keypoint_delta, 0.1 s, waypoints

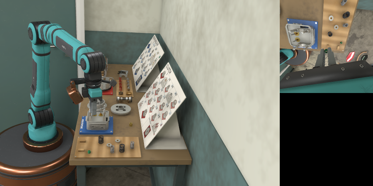R -161 625 1083, 0 100 -1, 40 -1 -92, 10. Camera 776, 3 44 90, 100 -7 0

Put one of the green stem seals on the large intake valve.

R487500621505500494496501513
